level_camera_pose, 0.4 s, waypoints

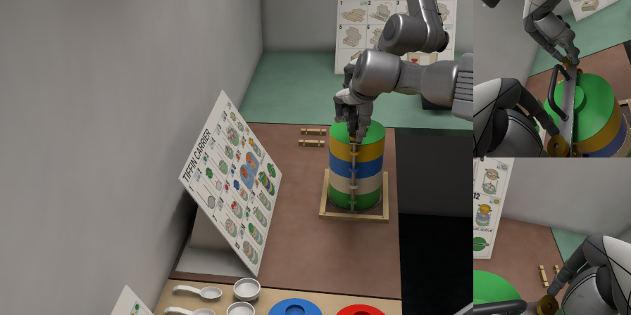R 261 708 1371, 0 100 0, -63 0 78, 15, tips 15 29 134, 16 71 135, 7 48 68, -11 47 60. L 225 708 1210, 0 100 0, 30 0 -95, 14, tips 15 -30 134, 20 -72 136, 7 -49 67, -11 -47 60. Base. Camera 950, -4 53 85, 100 7 0
R565677593500600500437500578015t500500500i500500500m500500500r500500500 L556677552500600500530500405014t500500500i500500500m500500500r500500500 B500500500

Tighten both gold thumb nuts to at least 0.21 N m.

R566677593500600500401500515018t499498500i500503500m500499506r500498505 L556677553500600500585500448018t500503500i498498500m500501506r500501505
